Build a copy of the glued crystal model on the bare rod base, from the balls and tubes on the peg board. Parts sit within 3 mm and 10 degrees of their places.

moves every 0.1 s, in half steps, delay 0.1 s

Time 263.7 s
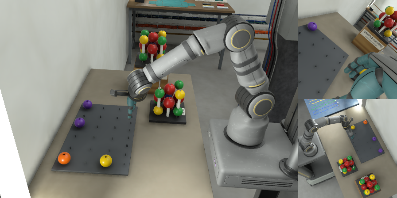C531 R487644459486599500507501600053t512507605i518572605m503572605e564558441

R422568380501508504500
R424572386501508504500
R433572397501506504500
R443566412501506504500
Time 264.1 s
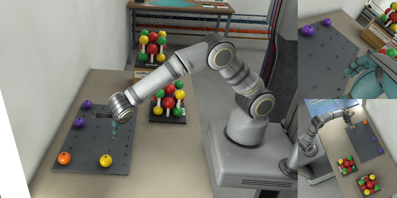C531 R475654441484599501511500599053t512507605i518572605m503572605e551569433

R458554436
R473542458
R485526479
R492514491
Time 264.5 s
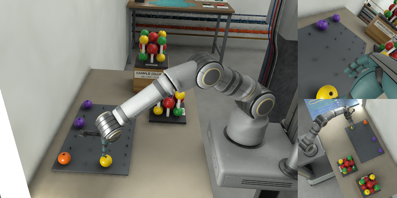C531 R469663431483599502514500599053t512507605i518572605m503572605e543581427

hold
hold
hold
R500506503
R500516503
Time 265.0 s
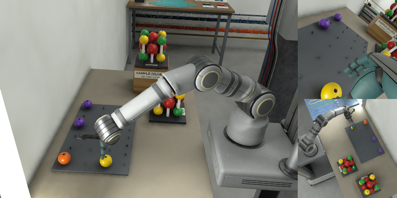C531 R468664430483598502513500599053t512507605i518572605m503572605e542583426

R500534503
R498550501500502500500
R498556501
R498554501t500502500i500497500m501497500
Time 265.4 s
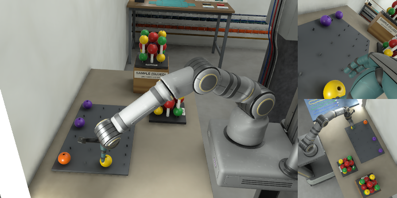C531 R468669430483599502514500599053t512507605i518572605m503572605e541585426

R500542503t500504500i500495500m501495500
R501530502i500496500
R501518502t501501500i500499500m500499500
Rt501507500i500495500m500498500
